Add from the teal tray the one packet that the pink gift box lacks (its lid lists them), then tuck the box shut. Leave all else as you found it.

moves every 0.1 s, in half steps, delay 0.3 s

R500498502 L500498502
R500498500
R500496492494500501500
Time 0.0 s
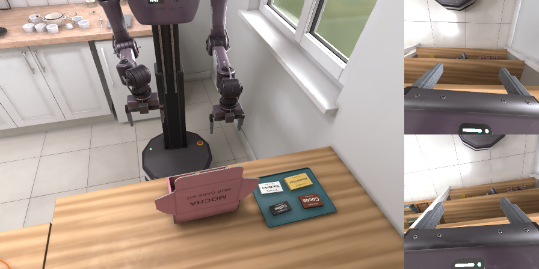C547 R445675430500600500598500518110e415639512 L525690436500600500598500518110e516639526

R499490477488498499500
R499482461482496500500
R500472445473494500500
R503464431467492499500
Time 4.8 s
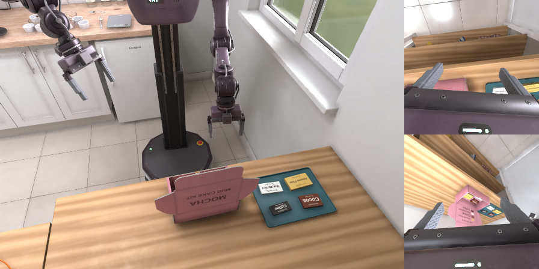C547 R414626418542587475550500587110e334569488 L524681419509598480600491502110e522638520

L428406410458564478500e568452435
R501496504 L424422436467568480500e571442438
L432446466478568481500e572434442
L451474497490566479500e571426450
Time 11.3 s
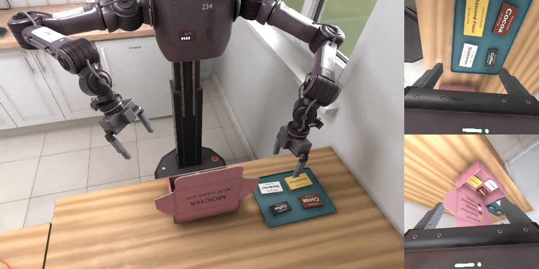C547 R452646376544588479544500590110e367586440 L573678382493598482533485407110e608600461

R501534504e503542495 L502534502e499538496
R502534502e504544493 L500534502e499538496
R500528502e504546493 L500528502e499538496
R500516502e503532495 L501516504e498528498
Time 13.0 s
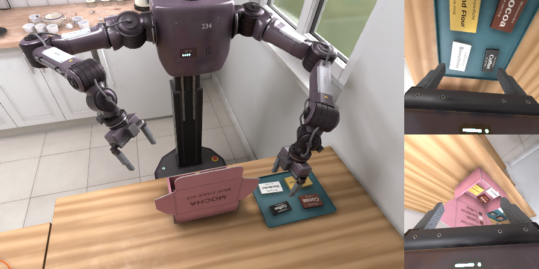C547 R452659376543588479544500590110e367602439 L572691372485598487532493406100e600610448

L503524486
L502514498
L503504505500500500500
L501500506
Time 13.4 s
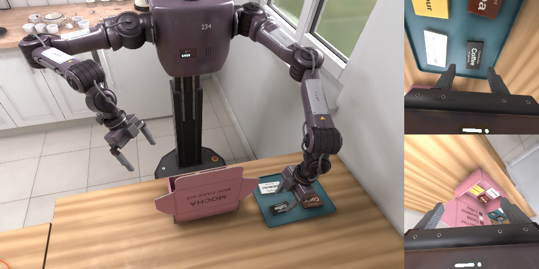C547 R452660375544588479544500590110e367602440 L571698356477597493531500405058e583608433

hold
hold
hold
hold
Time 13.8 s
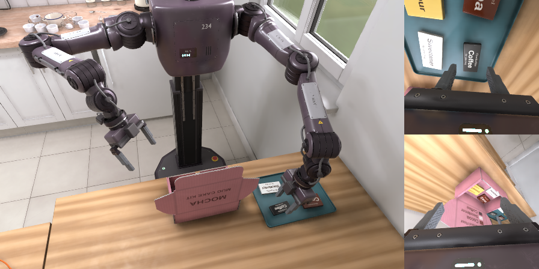C547 R452659376544587479544500590110e367602440 L571700356477597493531500405058e580609432

hold
L502498509
hold
hold
hold
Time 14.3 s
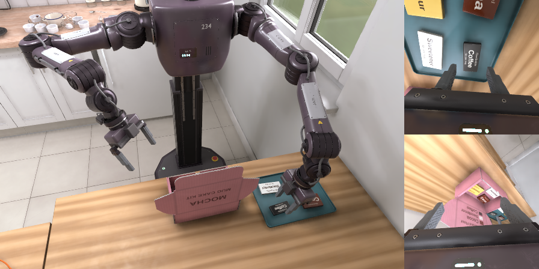C547 R452659376544587479544500590110e367602440 L571700356477597493531500405058e580609432

L499508506
L499518506
L499528506
L499532504
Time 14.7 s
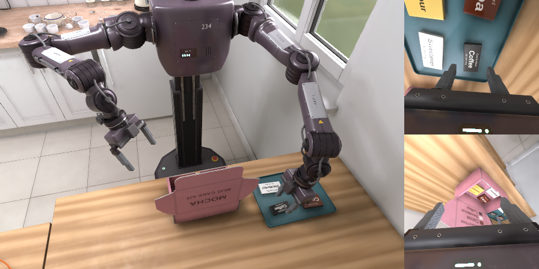C547 R452659376544587479544500590110e367602440 L571700356477597493531500405058e581609432

L499530504
L501522506
L501508506
hold
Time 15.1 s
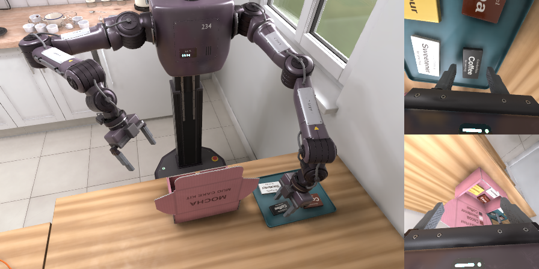C547 R452659376544588479544500590110e367602440 L571706356477597493531501405058e578613431

L501498506500500500474
hold
hold
hold
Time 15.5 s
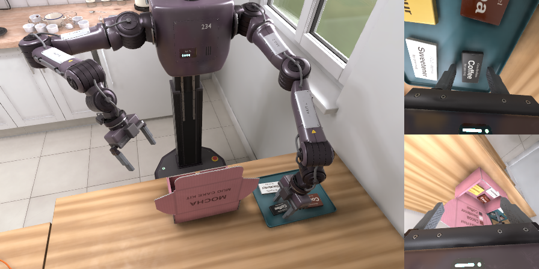C547 R452659375544587479544500590110e367602440 L571709356477597493531500405058e575614431

L500498508
hold
hold
hold
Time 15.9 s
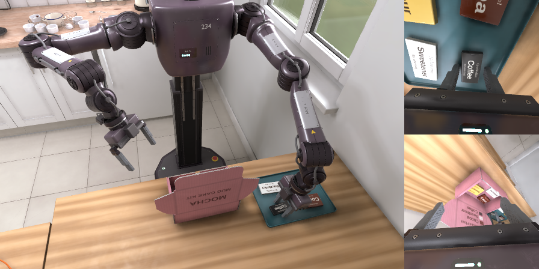C547 R452660375544587479544500590110e367602440 L571709356477597493531501405040e575615430

L501498506498500500497
L501498506498500500497
hold
hold
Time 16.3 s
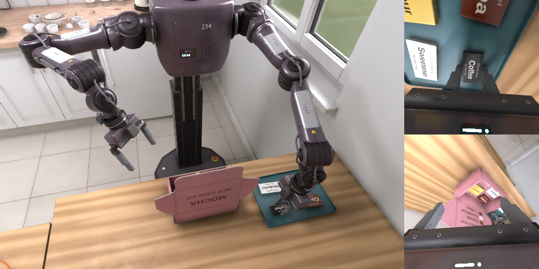C547 R452659376544587479544500590110e367602440 L571709356477597493531500405035e575615431

hold
L497484512
L496468518
L494442525
L487424538
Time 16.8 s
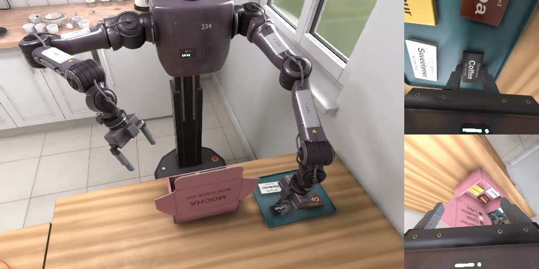C547 R452659376544587479544500590110e367602440 L571709356477597492531500405035e576614431

L475428556
L457442572502502502500
L445460580502504502500e548486543
L439474581500506500500e536478533
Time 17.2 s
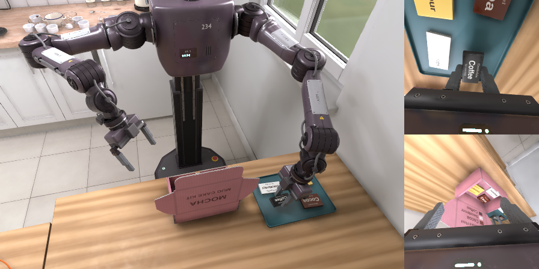C547 R452659375544587479544500590110e367602440 L569697361478597492531499405035e589609438

L425482571502506500500e518484520
L412486554502504502500e498500498
L404492528502504502500e477506474
L399498504500504500500
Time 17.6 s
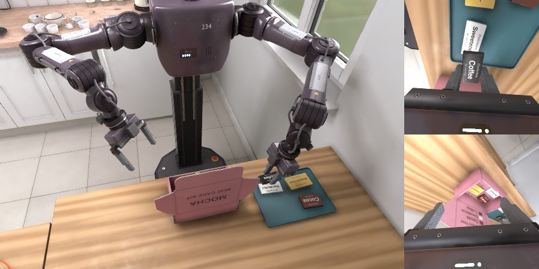C547 R452659376544588479544500590110e367603440 L558688377478597492529499404035e602605449

L396502487500504500500
L400502482
L404502479500502502500
L414502481
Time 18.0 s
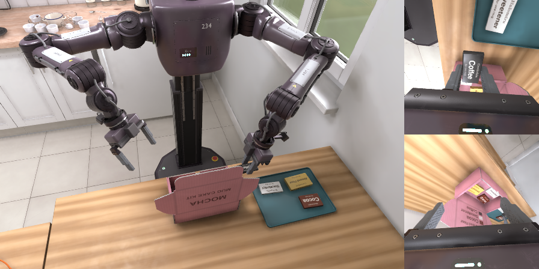C547 R452659376544588479544500590110e367602439 L538686384477597493527500404035e598605445

L437500488500502500500
L462498494
L484498498
L498498502
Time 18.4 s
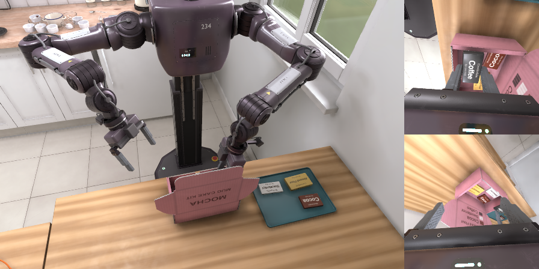C547 R452660375544588479544500590110e367602440 L516687378476597494525500403035e584607434

hold
hold
hold
hold
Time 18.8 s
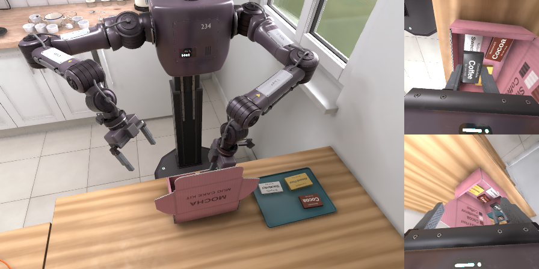C547 R452659376544587479544500590110e367602439 L511687377477597495524500403035e580608431

L502500500
hold
L502498500
hold
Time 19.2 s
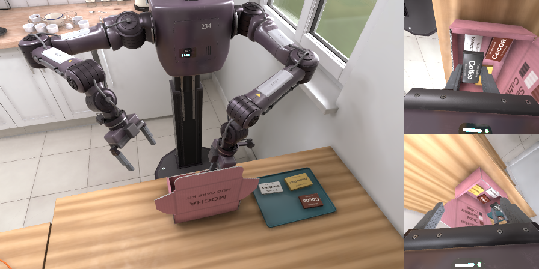C547 R452659376544587479544500590110e367602440 L511687377477597494524500403035e580608431

hold
hold
L501512504
L501530504e494508499
L502554502
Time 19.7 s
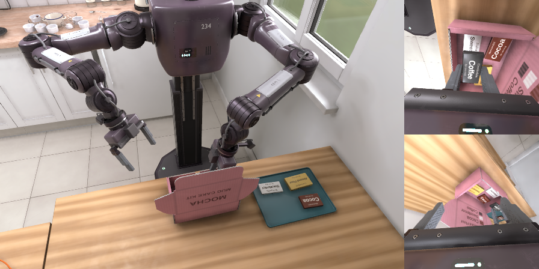C547 R452659376544587479544500590110e367602440 L511687377477597495524500403035e579608431

L502570500
L501568504
L501552504
L502530502
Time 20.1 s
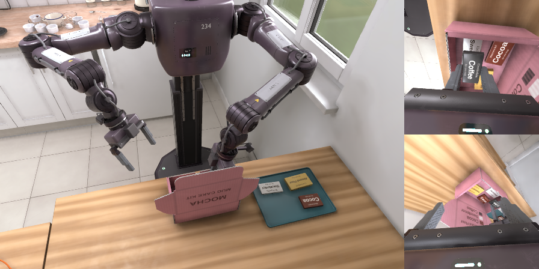C547 R452659376544587479544500590110e367602439 L511694377477597495524500403035e578610431

L502514502498500500506
L502504502
hold
hold
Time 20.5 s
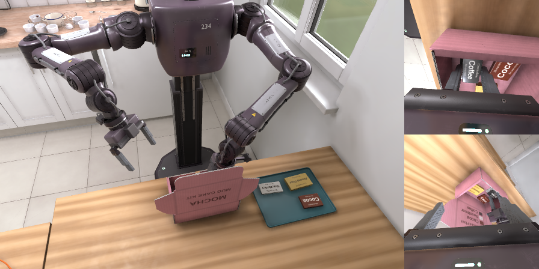C547 R452660375544587479544500590110e367602439 L511706377476597495524501403035e576616432

hold
hold
hold
hold
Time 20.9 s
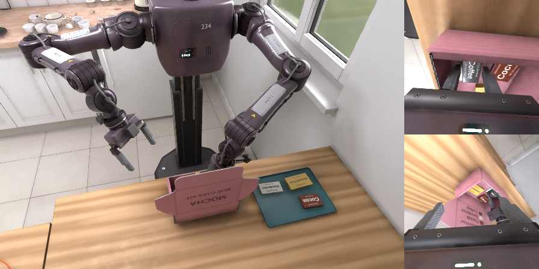C547 R452659376544587479544500590110e367602440 L511706377477597494524500403041e576616432

R501494504 L502494502
R501482504e503486495 L502482502e497482497
R502466502e503472495 L501466504e497466497
R502452502e503464495 L503454503e497458497
R501452504e504464493 L503452503e497458497
R502454502e504466493 L502456502e497460497
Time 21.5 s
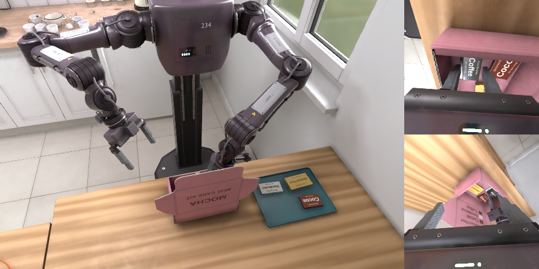C547 R452657375544587479544500590110e367601440 L511704377477597494524500403041e576615431

R502462502e503470495 L502462502e494466499
R502462502e503466495 L502462502e494464499
R501464504e503460495 L502462502e494460499
R501470504e503462497 L501472504e492464498
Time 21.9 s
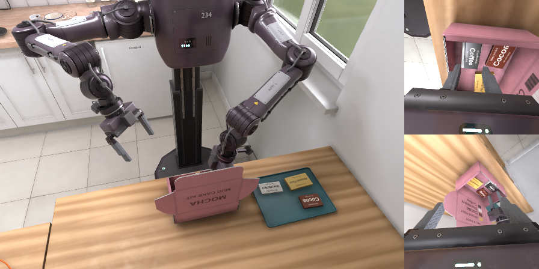C547 R452647376544587479544500590110e367592439 L511694377477597494524500403041e577605431

Re503484495 L501488504
hold
hold
R502496500
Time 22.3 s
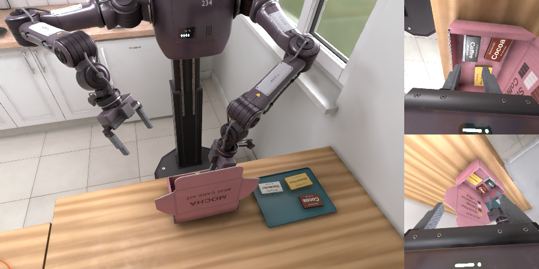C547 R452640376544588479544500590110e367583440 L511687377477597494524500403041e576597432

hold
R502498502500500500460 L503494503500500500493
R503502497498496498460 L509486504
R501510486499490496460 L521478505
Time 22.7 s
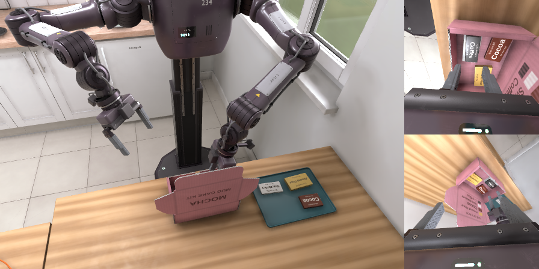C547 R452640375544588479544500590110e367583440 L511687377477597494524500403041e576596432

R500522471498482491500 L540460505500500498500
R503530458496476489460 L554442504501500496500
R501536451497472487460 L565432504503500495500
R502536447495468485460e528532457 L569428505503500495500
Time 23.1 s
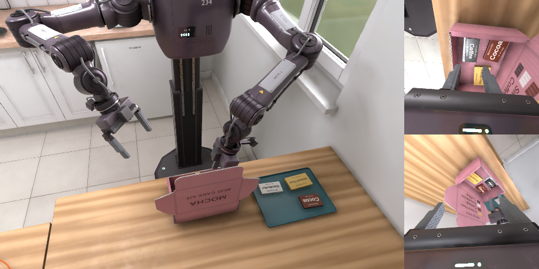C547 R452642373547586481539499592100e367584439 L514684377477597494524500403039e578595432

R502538445495468487464e538532447 L569428505501500494500e532436511
R507536442494468488500 L567430501501500494500
R515538442496466489500 L564438477e503434503
R524536440498466491500e590516407 L555452455503500497500e476440487
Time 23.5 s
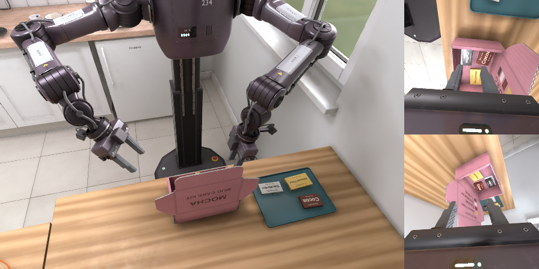C547 R452651361559580491517499599050e371590433 L528669377481598495524500403034e587587436

R532532441499470496500e601488408 L538474439e453460471
R531526445500476500500e612470412 L519494435
R524520456500480502500e615464427 L510500445
R517510471498486502500e598470446 L506500464
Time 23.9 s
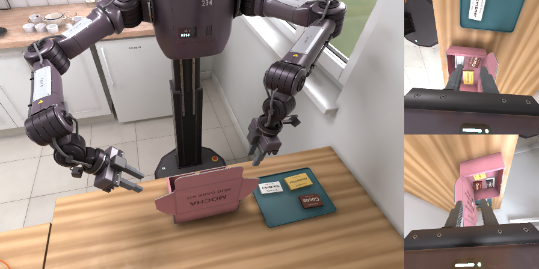C547 R456659347566575507490500600034e386596416 L541657370484599496525500403034e589573437

R509502486498492502500 L504500482498500500500
hold
R501498506498500502500
L501500504
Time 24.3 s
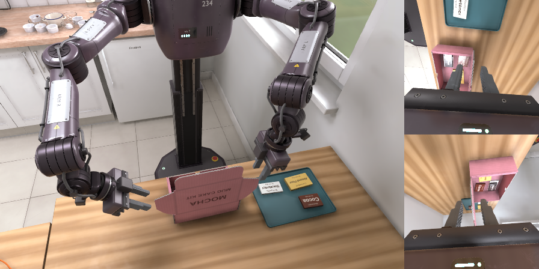C547 R461664337564575516476499597034e407589401 L543657358484599497524501403034e579571431

hold
R508504508 L502508502
R518514510e511504496 L500522502
R528526514e511510496 L495540503
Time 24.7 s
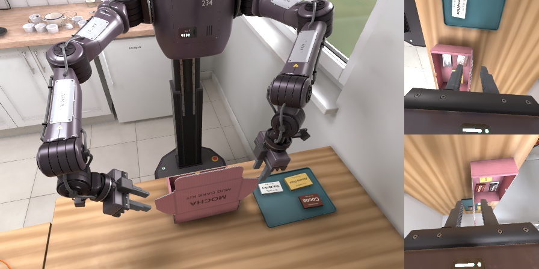C547 R461663337564575516475500597034e410589400 L543657358484599496524500403034e578571430

R535538516e519520496 L491556502
R537540517 L491558502
R530532513 L493548503
R518518510 L497528503
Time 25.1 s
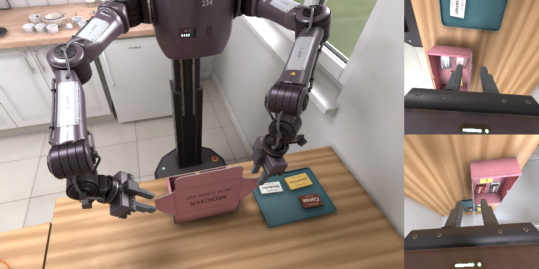C547 R465668338564575516476500597034e410590400 L542664358484599496524500403034e576574429

hold
L501500506
hold
R501498506500500500466 L501498504500500500466
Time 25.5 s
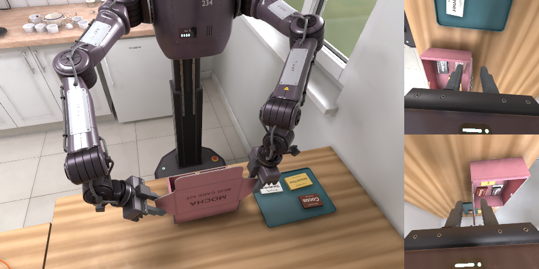C547 R471675339564575516476500597034e412594400 L540673357484599496524500403034e574579428

hold
R503498505
hold
hold
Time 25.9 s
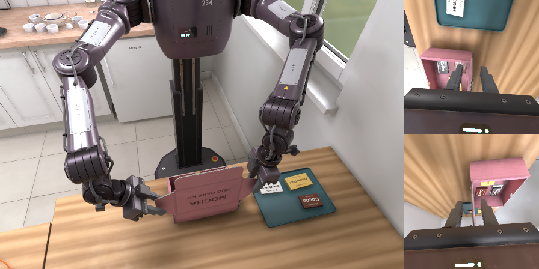C547 R470675340564575516476500597034e412594400 L540673357484599496524500403034e574580428

hold
hold
hold
hold
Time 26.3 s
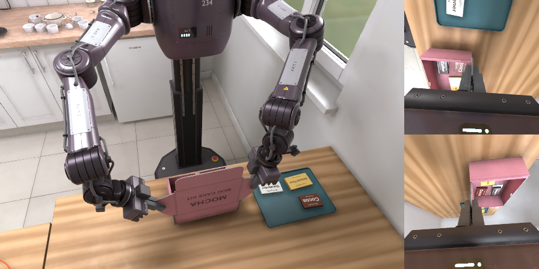C547 R471675339564575516476500597002e413594400 L540673357484599496524500403002e574580428

hold
hold
hold
R502496511 L503498507
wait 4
R502498509500506500500 L501498506500494500500
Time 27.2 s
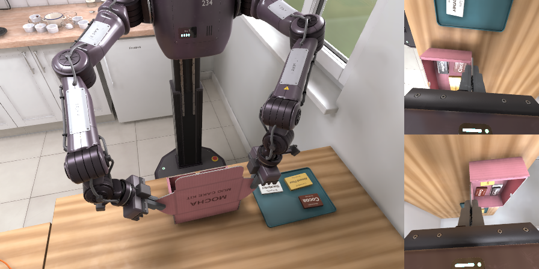C547 R471674340564575516476500597002e412594400 L540673357484599496524500403002e574580428

R502498511500512500500 L500498508500488500500
R501498515500520500500 L497498514500480500500
R500498516500528500500 L497498516500470500500
R500496516500534498500 L494498517500466500500
R502496517500536498500 L495498515500464500500
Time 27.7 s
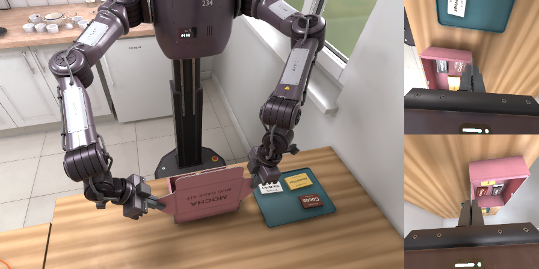C547 R471675340564575514479500598002e408595402 L540673358485599496527500404002e575580429

R505496515500536498500 L495498513500464502500
R505498513500538498500 L493500513500462502500
R505498513500538498500 L493498513500462500500
R505496515500536498500 L491498514500464500500
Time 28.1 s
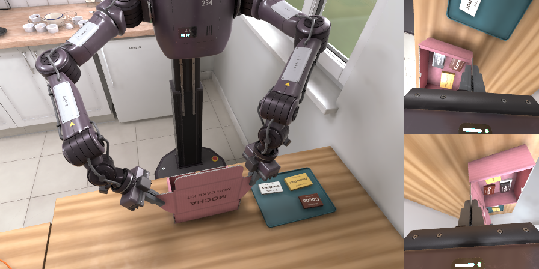C547 R470674343565576497505500600002e393600412 L539673361487599492551500414002e579581431

R507496516500536500500 L491500512500464502500
R507498514500536500500 L491500512500464500500
R510498512500536498500 L490498510500462500500e493504496
R510498512500536498500e494504509 L488500510500464500500e489502493
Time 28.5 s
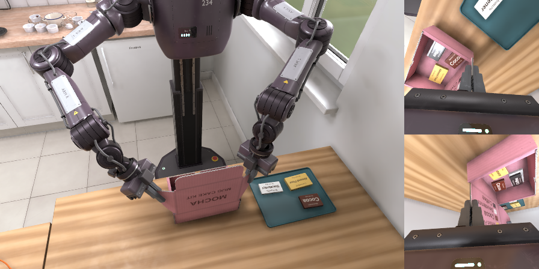C547 R471674346562576478533500594002e384602420 L537673363489599488573500432002e582584432

R510498512500536500500 L488498508500464500500
R510498510500534500500 L488498508500464500500
R511500513500534500500 L488500508500464500500
R512498511500534500500 L488500508500464500500
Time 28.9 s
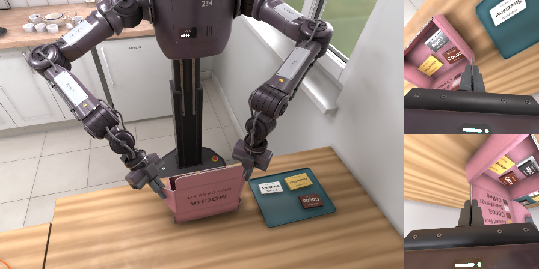C547 R472674348554576464556500583002e381603425 L535673364492599486588500453002e582585432

R512498509500534500500 L488500506500464500500
R512500509498536500500 L487500505500464500500
R512500511498536500500 L487500505498464500500
R512500511496534499500 L488500506496464499500
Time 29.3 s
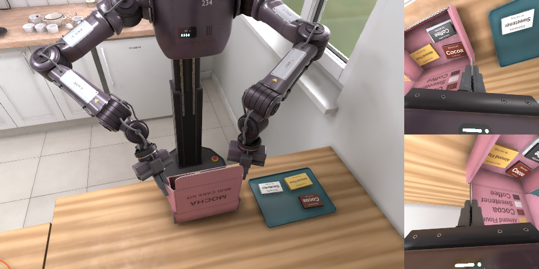C547 R474674350540576448579500562002e381606425 L532673365497599484598500482002e580587432

R514502511493532496500 L488502508492466500500
R511504513487530495500e518518494 L488504510486470499500
R509506516481520494500e506500493 L491508514480478498500
R506508518477510493500e500488492 L492510517477488495500
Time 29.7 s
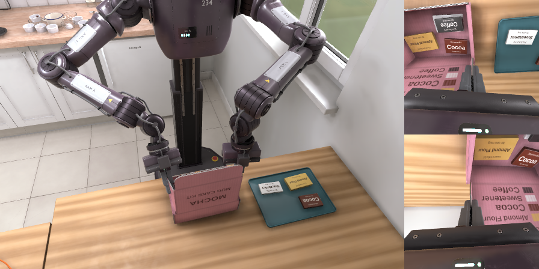C547 R476674352524574438593500537002e386611424 L529673366502598483599500511002e577589430

R502508519475504492500 L494510519475494494500
R500510518475502494500 L494512519475498494500e516508510
R500512518475500494500 L496516518473500494500e514508509
R500514516471498493500 L496518518471500493500e515524514
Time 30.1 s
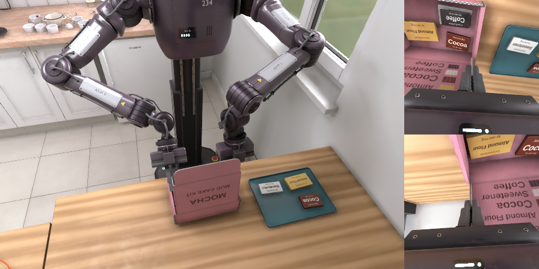C547 R477676354516564425598499520002e387612423 L527675368508595470596500528002e579592432

R500518518467498493500 L496520518467502493500e519546525
R498518518464500494500 L496522518465502492500e520552529
R500518516466498495500 L498522518467500493500e517538524
R501514513472498496500e535550518 L498518516473500494500e511518515
